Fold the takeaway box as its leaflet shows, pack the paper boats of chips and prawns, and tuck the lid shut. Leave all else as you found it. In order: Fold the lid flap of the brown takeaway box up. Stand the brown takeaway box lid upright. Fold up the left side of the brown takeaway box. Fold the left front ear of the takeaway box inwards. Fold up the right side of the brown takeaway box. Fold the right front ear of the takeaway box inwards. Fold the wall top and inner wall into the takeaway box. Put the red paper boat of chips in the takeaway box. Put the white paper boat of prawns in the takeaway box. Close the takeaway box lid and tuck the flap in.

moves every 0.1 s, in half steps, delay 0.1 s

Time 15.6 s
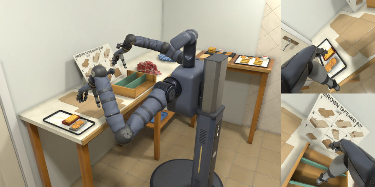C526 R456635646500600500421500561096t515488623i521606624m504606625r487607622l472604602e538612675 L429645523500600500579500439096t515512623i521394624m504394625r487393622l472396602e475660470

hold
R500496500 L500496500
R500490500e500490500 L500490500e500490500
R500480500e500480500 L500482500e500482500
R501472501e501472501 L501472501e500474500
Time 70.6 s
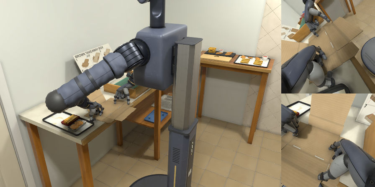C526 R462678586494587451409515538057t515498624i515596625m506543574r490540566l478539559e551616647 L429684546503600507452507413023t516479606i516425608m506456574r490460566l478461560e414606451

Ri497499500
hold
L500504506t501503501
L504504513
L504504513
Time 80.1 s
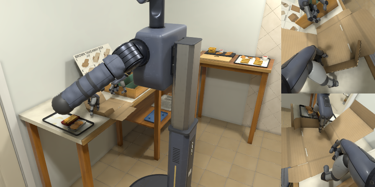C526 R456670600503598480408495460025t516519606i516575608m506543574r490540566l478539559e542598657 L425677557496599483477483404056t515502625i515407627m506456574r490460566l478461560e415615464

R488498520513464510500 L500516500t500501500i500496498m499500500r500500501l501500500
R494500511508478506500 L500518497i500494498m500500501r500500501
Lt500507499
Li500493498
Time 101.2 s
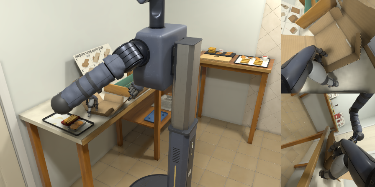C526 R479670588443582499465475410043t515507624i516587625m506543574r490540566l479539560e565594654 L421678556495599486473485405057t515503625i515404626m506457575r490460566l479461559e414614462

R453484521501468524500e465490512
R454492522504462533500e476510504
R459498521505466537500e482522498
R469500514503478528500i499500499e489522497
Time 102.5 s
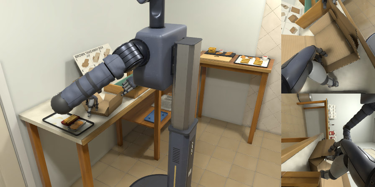C526 R465666593424562480502471404043t515507624i515587625m506543574r490540566l479539560e556595656 L422678556495599486474485405057t515503625i515404625m506457575r490460566l479461559e414614462

R486520486476514501500 L510512502493478501500t500490499i500514500
R483510474489510506500 L503512500492492500500t500488500i500515501
R482502464497506508500 L500512500492500500500t500487500i501514500
R485498464498504510500 L499512499492500500500t500488500i501513500
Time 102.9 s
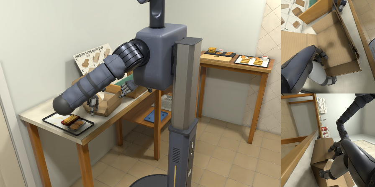C526 R462669589421557478494457410044t515506624i515586625m506543574r490540566l479539560e557604653 L424678557497599483487483402038t515489624i514416625m506457575r490460566l479461559e415616463

R490498479500502506500t500501500 L499512499492500500500t500503500i501512500
R496500493 L500512500493500501500t500503500i500505500
Ri500499501 L501510501493500501500t500498500i500501500m501500499
R499500499 L501510501493500501500t501488499i501505499m501500497r500500497l500500498
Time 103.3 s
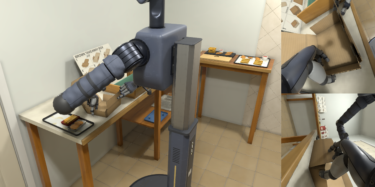C526 R461669585419554479494457410044t515506624i515586625m506543574r490540566l479539560e557608651 L424678558497598480487480403029t515487624i515428625m506457575r490460566l479461559e415616466

Rt500502500i501499500 L501510504t501486498i501507499m500500497l501500497
Ri501501500 L501510504494500500500m500500497r500500497
Rt500506500i500497500m500500499r500500499l500500499 L501508501494500500500t500491499i501507500m500500497r500500497l501499497
Rt500510500i500492500m500500497r500500497l501500497 L500508503494500500500m500500497r500500497
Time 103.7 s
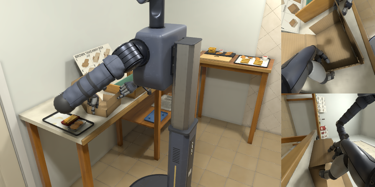C526 R461669585419554479494457410043t515507624i516586626m506543574r490540566l479539560e557608651 L424679560497597478487477403016t516477623i516434624m506457571r491460562l479461557e415617468

Rt500511500i500490500 L501506504t500491499i500505500m500500497r500500497l500500498
R496500501497504500500i500492499m500500497r500500497l501501497 L501506507496502501500t501489498i500504499m500500497r500500497l500500498
R490496501485522493500t500507499i500494499m500500497r500500497l501500497 Lt501489498i500504499m500500497l500500498
R483494503475540483500m500500497r500500497l500500498 Lt501489498m500500497r499499498l500499498
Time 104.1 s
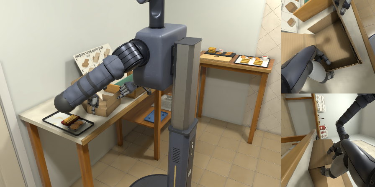C526 R460668585418554480491455411031t515515624i516577625m506543571r490540563l479540556e557608651 L424679560496597475487475404010t514474624i516441623m506457566r491460559l479460553e415617471

R479494501481540466500t501504500i500499500m500500497r500501498l500501498 Li500502500m500499498
R477498500492530449500t502503500i499501500m500500499l500501500 Lt502492499i500500501m500499498l500499499
R475500500499516439500i499502500m500500501r500501501l500500501 Lt503495499i500497501m500499499r500498499l500499499
R475504500501508438500t502503500i499503500m500500502e420472533 Lt503499500i499495501m500499500r500498500l500499500
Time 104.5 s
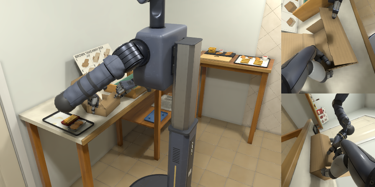C526 R457668586434575493456454423031t512513624i516575625m506543568r490541560l479540554e561612648 L424680560495597475487474404007t512471623i517443623m507456563r490459557l478459552e414617471

R477510500502502434500m500500502r500500502l500499502e409476527 Lt503500500i499494502m500500502r500499501l500500501
R484514496502494431500t502503500m500500502r500500502e397476520 Li499493502m500500504r500500503l501501503
R490508496503494452500m500500502l500500502e424482510 Lt502500500m500501505r500501504l501501503
R497504494502496479500i500501500m500500502r499500502 Li499493502m500500504l501501503
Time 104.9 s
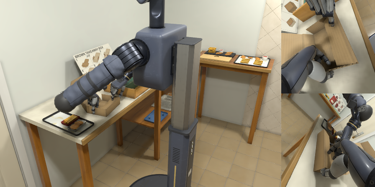C526 R454670586475597494441480422034t513512624i515578625m506543571r491541563l479539557e541606654 L424679560496597475487474404009t514473624i517442623m507456566r490458559l479460554e414617471

R503504497 Lm500500503r500501503l500501502
Lt501500500i498492502m500500503l500501502
Ri501501501m500500501 Lr500500502
R497508497507496485500l501500501 Ll500500501
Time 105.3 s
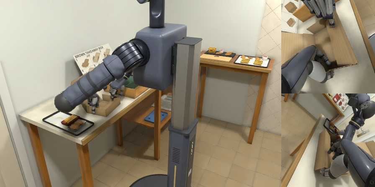C526 R454670586480598494440483421034t514513624i514579625m506543572r490541564l478540558e537605654 L424679561496597475487475404011t514474624i516441623m507456571r490459563l479461557e414617471

R493516493516492462500 Lm500500501r500500501l500500501
R494518491522488456500 Lr500500501
R497516491524486468500 Lm500500501
R501512493520490483500
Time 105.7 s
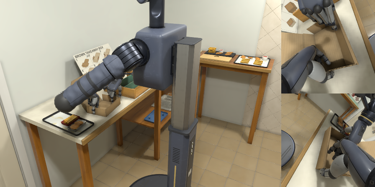C526 R454673585503600506444506417035t515512624i514580625m506543573r490541564l479540559e526605653 L424679561496597475487475404011t514475624i516441623m507457572r490459564l478461558e414617471

R503508497510496493500 Ll501500501
hold
Lm499500501
Lr500501501
Rt500503500i501501500m500500501
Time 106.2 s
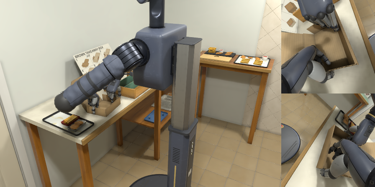C526 R454673585507599512447514416035t515512624i514580626m506543573r490541564l479540559e520605652 L424679561496597475487475404011t514475624i516441623m506457573r490459564l479461559e414617471

Rt500496501i501508501m500500513r500497506l500499501
Rt500491501i501516500m498515536r500499526l502496515
Rt500481499i505521499m498545547r497532553l499510539
Rt500481498i505514499m497553535r498560548l494544546
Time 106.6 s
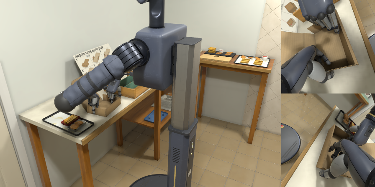C526 R454674585507599512447514416051t515505625i515592626m505550601r490538584l480536569e520605652 L424679561496597475487475404011t514475624i516441623m506457573r490460565l479461559e414617471

Ri505509499m500541514r499557525l492565525
Rt500494499i503505499m501519502r501532503l493552502
Ri503505498m501512499r500513498l499522495
Ri504505499r499508499l501505498
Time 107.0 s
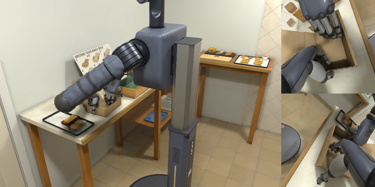C526 R454674585507599512447514416096t515488623i519604625m504600626r488599622l471600604e520605652 L424679561496597475487475404011t514475624i516441623m506457573r490460565l479461559e414617471

R500502500497504503500t500505502i503495501m500496500r499496500l501500500
R500512503487524510500t500506501i501491501m500494500r500495500l500498501
R501518504480542517500t500508501m500494500l500497502
R507514499486550514500t500505500i500494500m500495500r500496500
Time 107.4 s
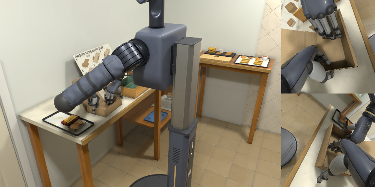C526 R454675585504600505437506423092t515492624i521599625m504600625r487599622l472600604e523606652 L424679561496597475487475404011t514475624i516440623m506457573r490460565l479461559e415617471

R513508490494552506500i501493500m500495500r500495500l500497501
R510504485500554500500t500500499i501493500m500495500r500495500l500495502
R509504483501554499500t500502499i500493500m500495500r500495500l500495502
R506504483501554501500t500505500i500492501m500495500r500495500l500494502
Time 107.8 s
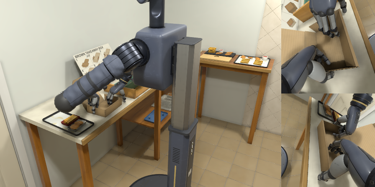C526 R456677582501600500412501453081t515497624i521592625m504594625r487593622l473592608e534615649 L424679561496597475487475404012t514475624i516440623m506457573r490460565l479461559e414617471

R502504484501554501500t500505500i500497501m500495500r500495500l499495501
R497502486501554501500t500505500m500495500r500495500l499497500
R496502487501554501500t500505500m500495500r500495500l499501499e493552453
R495504486500554500500t500505500i500501500m500495500r500495500l499503498
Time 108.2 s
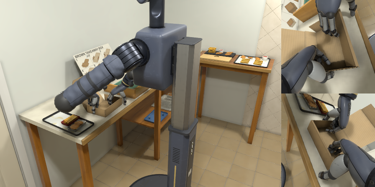C526 R457677579500600500400500492070t515503624i521589626m504587625r487587622l473583611e538627640 L424679561496597475487475404012t514475624i516440623m506457573r490460565l479461559e414617471

R492504486501554499500t500505500m500495500r500495500l499503498
R489504489501556499500t500505500m500495500r500495500l499503498
R487502493503550500500t500505500m499500500r500495500l499508498
R487502498503530500500t500505500m500501500r500495500
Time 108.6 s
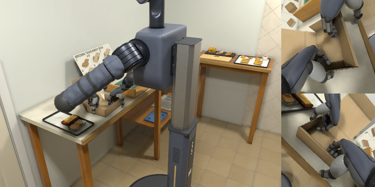C526 R455678576500600500405500532062t515509624i521590626m504582625r487580622l473583611e535638628 L424679561496597475487475404012t514475624i516440623m506457573r490460565l479461559e414617471

R487502504t500505500r500495500
R491500506t500504500r500499500
Rt500504500r500501500
Rt500504500
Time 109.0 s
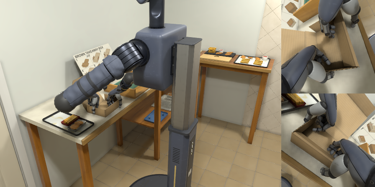C526 R453678576500600501408500540057t515515624i521590626m504583625r488576622l472590609e533641623 L424679561496597475487475404012t514475624i516440623m506457573r490460565l479461559e414617471

Rt500504500
Rt500503500
Rt500503500
Rt501511500i500485500m500489501r500501500l497501500
Rt501520500i502489502m499492503r500498500l497487503
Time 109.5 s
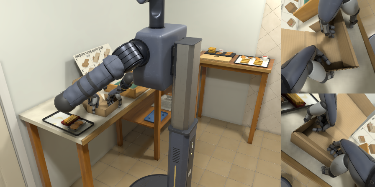C526 R453678576500600501408500540052t515519624i521590626m504583625r487578622l472590609e532641623 L424679561496597475487475404012t514475624i516440623m506457573r490460565l479461559e414617471

Rt502520499i502484499m499485497r499491501l498485504
Rt502519497i501484497m499484495r499485497l499485503
Rt504528492i499484497m500487496r500485496l500485501
Rt505530489i499485496m500492498r501485495
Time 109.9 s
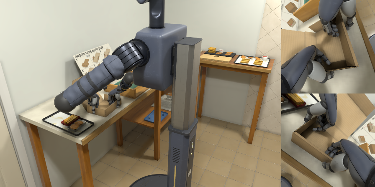C526 R453678576500600501408500540020t515534625i523570625m503569624r487569622l469576612e533641623 L424679561496597475487475404012t514475624i516440624m506457573r490460565l479461559e414617471

Rt505529488i499486495r501488496l501493500 L501506499499500499500
Rt505527489i499485495r501487494l502495499
Rt504526490r502486493
Rt504524490i499488496m500496499l501497499
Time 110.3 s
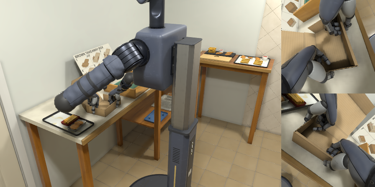C526 R454678576501600501408500540009t515539625i522563624m503564623r486561619l470564613e533641624 L424679561496597475487475404012t514475624i516440624m506457573r490460565l479461559e414617471

Rt500504497m500497499l502496499
Rt500503496l502495498
Rt500503496
Rt501510494i499493497r501492496l502497498 Lt501498500r500500499l500500499
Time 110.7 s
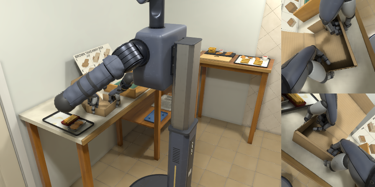C526 R453678576500600500408500540004t515538624i522556622m503559622r487555616l472558611e533641624 L424679561496597475487475404012t514475624i516440623m506457573r490460565l479461559e414617471

Rt502516494i499492496r501492495l502496498 Lt501497500i499495502m500500499
R499498499i499491496r501492495l502496498 Li499496502
Lr500499499
R500498500 Lt501498500i499495501
